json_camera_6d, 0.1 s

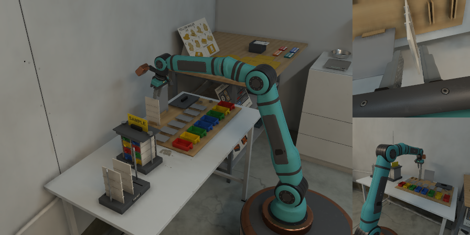R -113 -128 1960, -21 77 60, -54 42 -73, 26. Base. Camera 1045, -2 -88 -48
{"arm": {"position": [-0.113, -0.128, 1.960], "rotation": [0.812, 0.480, -0.332, -0.544, 0.416, -0.729], "gripper": 0.026}, "base": [0.000, 0.000, 0.000]}

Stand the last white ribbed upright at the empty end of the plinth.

{"arm": {"position": [-0.114, -0.123, 1.962], "rotation": [0.812, 0.480, -0.332, -0.544, 0.416, -0.729], "gripper": 0.026}, "base": [0.000, 0.000, 0.000]}
